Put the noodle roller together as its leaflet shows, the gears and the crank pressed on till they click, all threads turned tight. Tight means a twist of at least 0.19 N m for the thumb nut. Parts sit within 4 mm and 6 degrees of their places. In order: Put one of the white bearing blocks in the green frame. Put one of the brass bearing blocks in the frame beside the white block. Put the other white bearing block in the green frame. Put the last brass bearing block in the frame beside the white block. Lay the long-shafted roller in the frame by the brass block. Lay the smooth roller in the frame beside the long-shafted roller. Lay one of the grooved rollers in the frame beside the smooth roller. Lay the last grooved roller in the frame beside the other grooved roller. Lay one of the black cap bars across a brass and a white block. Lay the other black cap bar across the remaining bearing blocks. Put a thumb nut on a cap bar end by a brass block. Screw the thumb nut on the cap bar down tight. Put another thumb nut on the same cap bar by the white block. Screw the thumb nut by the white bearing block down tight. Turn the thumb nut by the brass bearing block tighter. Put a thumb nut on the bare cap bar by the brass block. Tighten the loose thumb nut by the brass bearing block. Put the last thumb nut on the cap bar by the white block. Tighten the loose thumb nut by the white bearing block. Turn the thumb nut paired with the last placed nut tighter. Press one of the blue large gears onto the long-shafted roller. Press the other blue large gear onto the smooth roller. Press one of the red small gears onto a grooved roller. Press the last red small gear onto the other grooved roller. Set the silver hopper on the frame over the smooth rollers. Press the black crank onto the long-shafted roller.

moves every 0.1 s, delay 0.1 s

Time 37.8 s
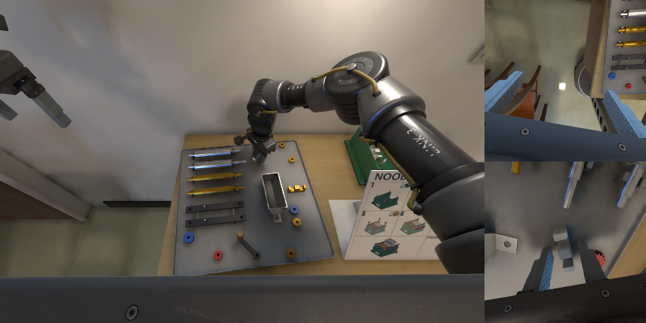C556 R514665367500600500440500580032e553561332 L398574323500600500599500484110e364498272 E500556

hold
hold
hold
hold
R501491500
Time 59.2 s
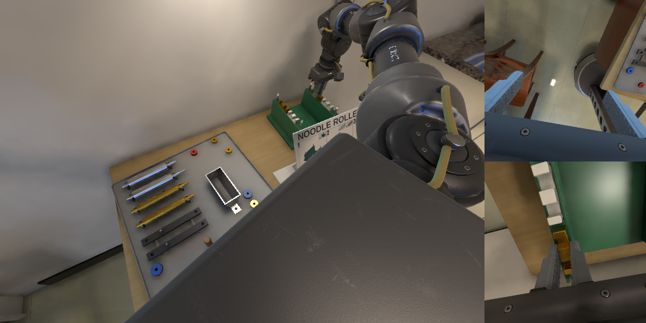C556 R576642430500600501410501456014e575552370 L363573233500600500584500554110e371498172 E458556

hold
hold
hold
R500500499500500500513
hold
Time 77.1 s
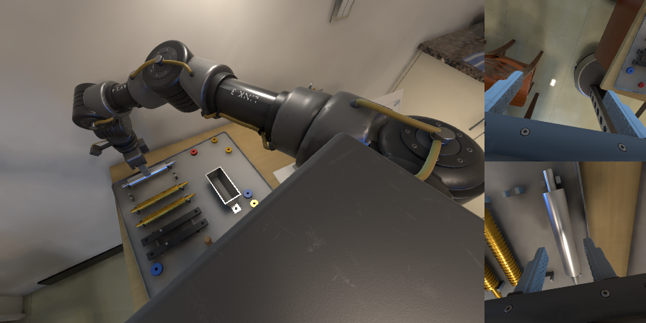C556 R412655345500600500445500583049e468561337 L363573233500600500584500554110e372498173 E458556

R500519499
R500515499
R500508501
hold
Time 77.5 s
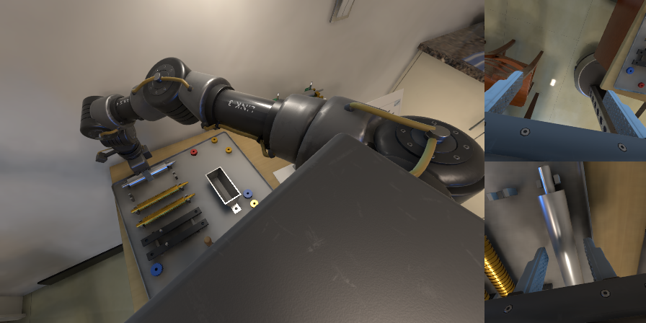C556 R412663345500600500445500583049e467567334 L363573233500600500584500554110e372498172 E458556

hold
R500500500500500500460
R500500500500500500460
R500500499500500500460
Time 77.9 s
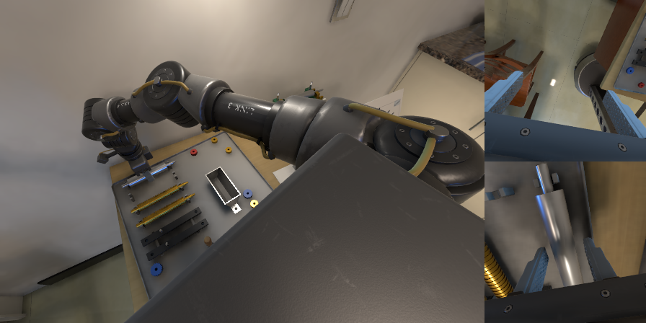C556 R412664345500600500445500583049e467567333 L363573233500600500584500554110e372498172 E458556

R500499499500500500460
R500499500500500500470
hold
hold
hold
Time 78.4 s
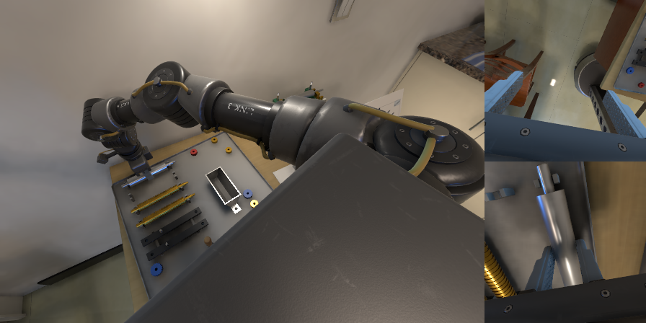C556 R412664345500600500445500583030e467567333 L363573233500600500584500554110e372498172 E458556

R501491500e501489505
R502482501
R508473505501500501500
R517471510502500502500
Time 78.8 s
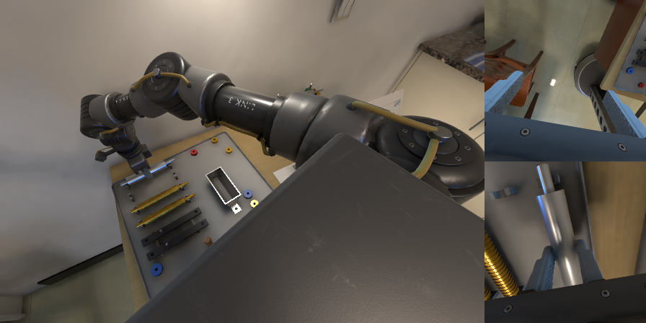C556 R413660345500600501445500583030e468564335 L363573233500600500584500554110e372498172 E458556

R531472518504500503500
R543476525506500504500
R551478529507500505500
R552478530507500505500e556477541 Le500500500
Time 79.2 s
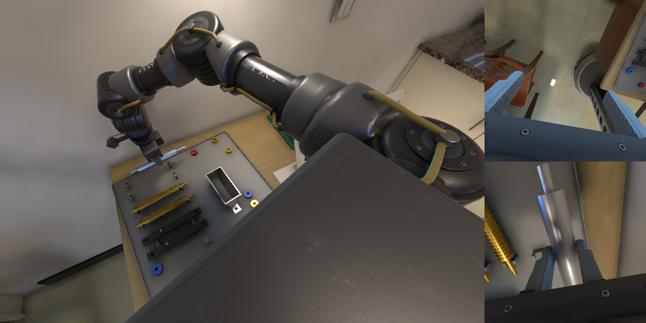C556 R426650353495600508445491583030e481554351 L363573233500600500584500554110e372498172 E458556

R553478531507500505500e558477535
R552478529507500504500e558479529
R553478530507500504500e560483525
R552478530507500505500e561482520
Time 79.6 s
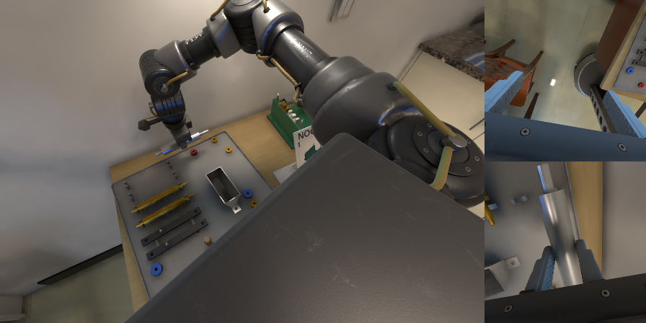C556 R447641366488598518446478581030e504546366 L363573233500600500584500554110e372498172 E458556

R553479531508500505500e563484516
R553479530508500505500e563487511
R553478530508500504500e567489507
R552478529507500504500e567492502
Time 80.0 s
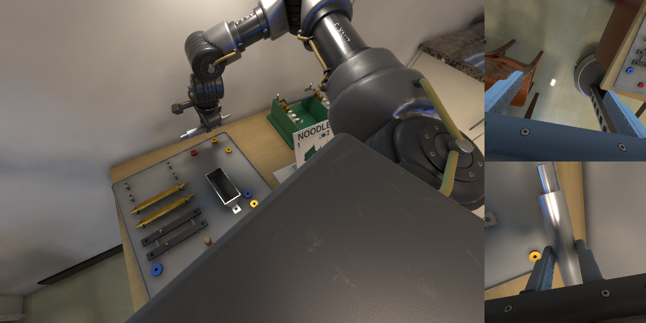C556 R468633378481594528448466578030e530539373 L363573233500600500584500554110e372498172 E458556

R548479528507500504500e566495498
R542483524506500504500e558499495
R532486518505500503500
R521490512503500502500
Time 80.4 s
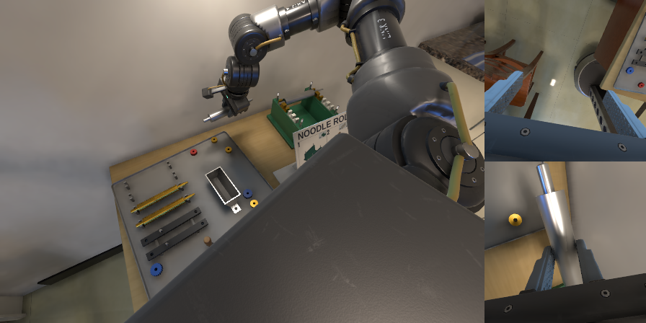C556 R486626389476590536450456575030e556537373 L363573233500600500584500554110e372498172 E458556

R509495505502500501500
R502497501
hold
hold
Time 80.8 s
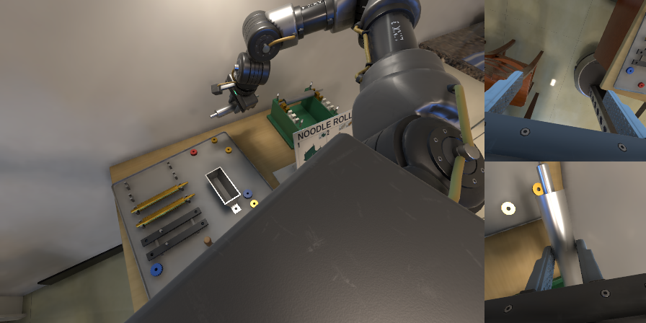C556 R490624391474589538451454574030e564538372 L363573233500600500584500554110e372498172 E458556

hold
B496500495
B486500481
R502498499 L501499499 B475501463
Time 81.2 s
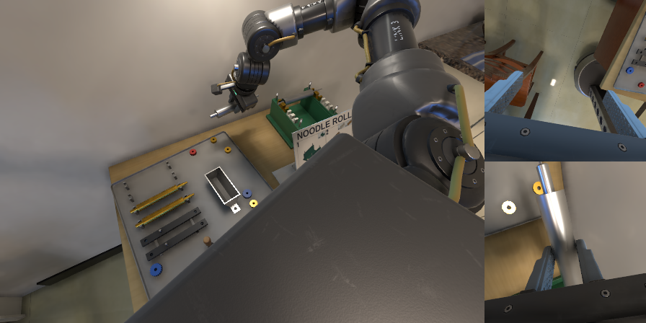C556 R490624391475589538451454574030e563538372 L363573233500600500584500554110e372498171 E458556

B468501453
L506497498 B469501456
R503497498 B480501472
hold
